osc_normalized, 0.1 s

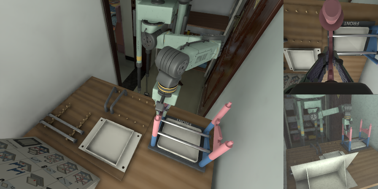R 693 189 190, 0 0 -100, 6 100 0, 9. Base. Camera 1006 213 643, -62 -23 -75, -34 94 0

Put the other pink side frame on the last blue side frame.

[0.000, 0.000, 0.009, 0.002, 0.004, -0.001, 0.63, 0.000, 0.000, 0.000]
